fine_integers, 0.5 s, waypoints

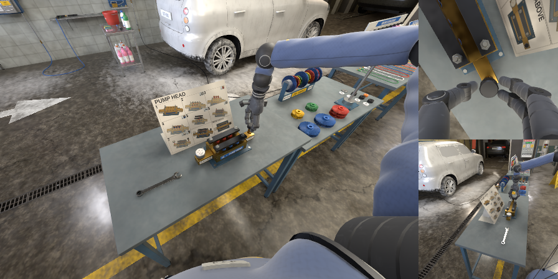R 718 -419 110, 0 0 -100, 98 -22 0, 42, tips 0 -33 176, 15 31 178, -15 31 178. Base. Head -15 46. Camera 134 -29 695, 67 -17 -72, -26 -97 0
71764,-41933,11025,-24534,-19618,20,4159,0,-3283,17641,1517,3134,17832,-1517,3118,17800,0,0,0,-2608,8055

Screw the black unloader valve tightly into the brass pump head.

71729,-42099,11127,-12926,-28681,73,4144,0,-3253,17635,1517,3179,17853,-1517,3106,17810,-3,-2,-3,-2612,8048
